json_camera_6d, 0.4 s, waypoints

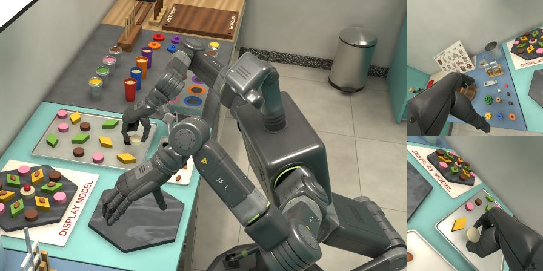R -219 9 1757, -7 80 60, -99 -1 -11, 20, tips 15 22 125, 15 69 126, 6 44 69, -10 40 61, -21 39 56. L -145 158 1178, -7 80 60, 96 -10 25, 96, tips 15 12 123, 21 -106 124, 4 -106 125, -13 -107 122, -28 -104 102. Base. Camera 1139, 7 -80 -60
{"right": {"position": [-0.219, 0.009, 1.757], "rotation": [0.081, 0.600, -0.796, -0.994, -0.010, -0.109], "gripper": 0.020, "thumb": [0.015, 0.022, 0.125], "index": [0.015, 0.069, 0.126], "middle": [0.006, 0.044, 0.069], "ring": [-0.010, 0.040, 0.061], "little": [-0.021, 0.039, 0.056]}, "left": {"position": [-0.145, 0.158, 1.178], "rotation": [-0.259, -0.592, 0.763, 0.963, -0.099, 0.250], "gripper": 0.096, "thumb": [0.015, 0.012, 0.123], "index": [0.021, -0.106, 0.124], "middle": [0.004, -0.106, 0.125], "ring": [-0.013, -0.107, 0.122], "little": [-0.028, -0.104, 0.102]}, "base": [0.000, 0.000, 0.000]}

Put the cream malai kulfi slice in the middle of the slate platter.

{"right": {"position": [-0.207, 0.072, 1.675], "rotation": [0.082, 0.597, -0.798, -0.994, -0.009, -0.108], "gripper": 0.005, "thumb": [0.015, 0.027, 0.124], "index": [0.015, 0.064, 0.125], "middle": [0.006, 0.044, 0.069], "ring": [-0.010, 0.041, 0.061], "little": [-0.021, 0.040, 0.055]}, "left": {"position": [-0.145, 0.158, 1.178], "rotation": [-0.259, -0.593, 0.763, 0.963, -0.098, 0.251], "gripper": 0.096, "thumb": [0.015, 0.012, 0.123], "index": [0.021, -0.106, 0.124], "middle": [0.004, -0.106, 0.125], "ring": [-0.013, -0.107, 0.122], "little": [-0.028, -0.104, 0.102]}, "base": [0.000, 0.000, 0.000]}
